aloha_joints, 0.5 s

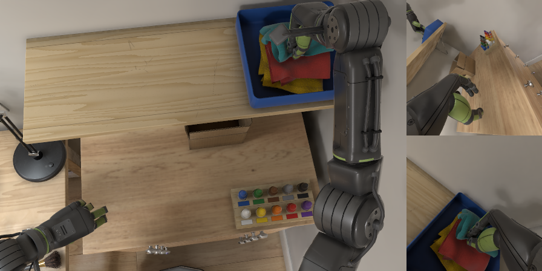R joints 105 37 -54 41 59 -93 2, 628 -418 427, -5 0 -100, 100 -9 -5, 0, tips 15 35 126, 24 48 125, 8 49 126, -10 41 57, -21 40 52. L joints 70 58 -77 126 73 -46 -12, 420 96 157, 29 -8 -95, -22 96 -15, 35, tips 15 -22 125, 24 -72 125, 6 -72 125, -10 -40 66, -21 -39 59. Torso joints 469. Base. Camera 284 -144 1044, 31 -8 -95, -22 -98 1
[1.229, 1.007, -1.339, 2.197, 1.270, -0.799, -0.206, 0.37, 0.015, -0.022, 0.125, 0.024, -0.072, 0.125, 0.006, -0.072, 0.125, -0.010, -0.040, 0.066, -0.021, -0.039, 0.059, 1.833, 0.644, -0.937, 0.715, 1.021, -1.629, 0.036, 0.00, 0.015, 0.035, 0.126, 0.024, 0.048, 0.125, 0.008, 0.049, 0.126, -0.010, 0.041, 0.057, -0.021, 0.040, 0.052, 0.469, 0.000, 0.000, 0.000]

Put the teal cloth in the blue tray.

[1.229, 1.007, -1.338, 2.197, 1.270, -0.799, -0.206, 0.37, 0.015, -0.022, 0.124, 0.024, -0.071, 0.126, 0.007, -0.072, 0.125, -0.010, -0.040, 0.066, -0.021, -0.039, 0.059, 1.817, 0.671, -0.929, 0.779, 1.028, -1.650, 0.064, 0.00, 0.016, 0.055, 0.119, 0.021, 0.041, 0.123, 0.006, 0.041, 0.122, -0.011, 0.042, 0.056, -0.021, 0.041, 0.052, 0.469, 0.000, 0.000, 0.000]
